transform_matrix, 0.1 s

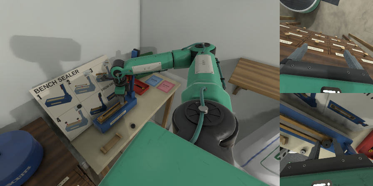R 483 -452 86, -1 0 -100, 53 -85 0, 38. L 396 420 148, 0 0 -100, 0 100 0, 110. Base. Head -56 43. Camera 109 -69 629, 40 -61 -68, -83 -56 1
right matrix: 0.846 0.533 -0.009 0.483 0.533 -0.846 -0.002 -0.452 -0.009 -0.004 -1.000 0.086; gripper: 0.038
left matrix: -1.000 0.001 -0.004 0.396 0.001 1.000 -0.001 0.420 0.004 -0.001 -1.000 0.148; gripper: 0.110
base: 0.000 0.000 0.000
head: -0.979 0.744

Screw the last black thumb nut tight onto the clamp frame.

right matrix: 0.841 0.540 -0.010 0.482 0.540 -0.842 -0.002 -0.452 -0.009 -0.004 -1.000 0.098
left matrix: -1.000 0.000 -0.005 0.396 0.000 1.000 -0.001 0.420 0.005 -0.001 -1.000 0.148
head: -0.977 0.745
